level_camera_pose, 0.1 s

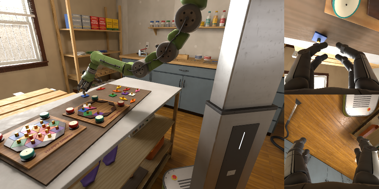R 773 294 1109, 0 100 0, -98 0 -20, 126, tips 18 -74 147, 18 74 147, -18 74 147, -18 -74 147. L -404 361 968, -49 87 6, -13 0 -99, 20, tips 19 18 147, 18 -18 146, -18 -18 147, -18 18 147. Base. Camera 442, 1 37 93, 100 -2 0
R693574527500600500402500480126t500500500i500500500m500500500r500500500 L399590492451587506487500401020t500500500i500500500m500500500r500500500 B500500500

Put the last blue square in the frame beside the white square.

L394592501450586507485500401020t500501499
